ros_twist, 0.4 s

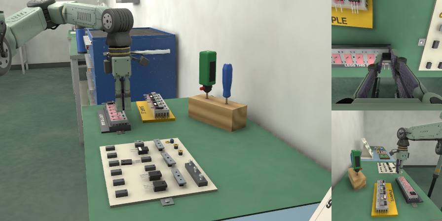R 581 42 843, 1 -1 -100, 3 -100 1, 19. Base. Camera 499 -941 1130, 20 93 -30, 98 -22 -1

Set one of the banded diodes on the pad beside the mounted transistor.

twist: {linear: {x: -0.037, y: 0.222, z: -0.002}, angular: {x: 0.00, y: 0.00, z: 0.00}}
gripper: {position: 0.012}
cmd_vel: {linear: {x: 0.000, y: 0.000}, angular: {z: 0.000}}
